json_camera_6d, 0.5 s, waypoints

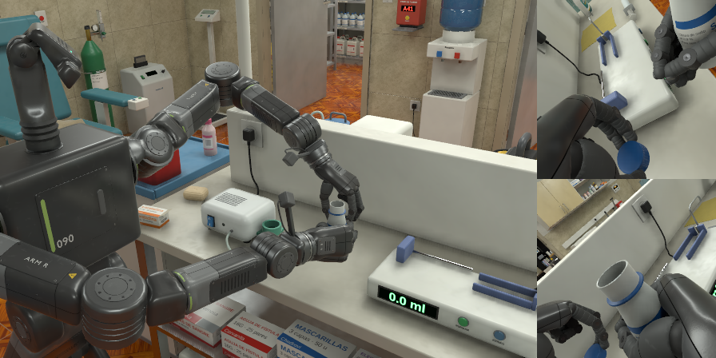R 152 100 1119, 21 -16 96, 98 5 -20, 0, tips 15 49 118, 20 55 124, 4 50 122, -12 50 121, -28 54 109. L 169 92 1221, 3 91 42, -88 -18 45, 29, tips 15 -23 124, 24 -67 125, 6 -68 125, -10 -43 56, -22 -42 51. Camera 750, -3 -91 -42
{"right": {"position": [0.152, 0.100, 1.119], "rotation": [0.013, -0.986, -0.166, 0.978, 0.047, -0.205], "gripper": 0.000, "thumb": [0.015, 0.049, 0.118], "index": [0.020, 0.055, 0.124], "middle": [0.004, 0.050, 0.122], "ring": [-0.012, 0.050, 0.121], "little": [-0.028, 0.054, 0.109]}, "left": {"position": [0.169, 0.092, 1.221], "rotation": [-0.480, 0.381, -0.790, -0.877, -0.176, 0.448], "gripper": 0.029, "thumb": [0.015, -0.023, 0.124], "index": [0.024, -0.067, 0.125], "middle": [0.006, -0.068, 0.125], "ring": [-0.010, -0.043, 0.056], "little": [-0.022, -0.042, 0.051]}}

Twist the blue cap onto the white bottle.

{"right": {"position": [0.151, 0.101, 1.118], "rotation": [0.009, -0.988, -0.155, 0.977, 0.041, -0.207], "gripper": 0.000, "thumb": [0.019, 0.067, 0.109], "index": [0.020, 0.038, 0.117], "middle": [0.005, 0.047, 0.120], "ring": [-0.011, 0.048, 0.120], "little": [-0.028, 0.054, 0.109]}, "left": {"position": [0.161, 0.011, 1.156], "rotation": [-0.273, 0.404, -0.873, -0.962, -0.091, 0.259], "gripper": 0.014, "thumb": [0.016, -0.041, 0.120], "index": [0.023, -0.059, 0.123], "middle": [0.006, -0.060, 0.122], "ring": [-0.011, -0.043, 0.055], "little": [-0.021, -0.041, 0.051]}}
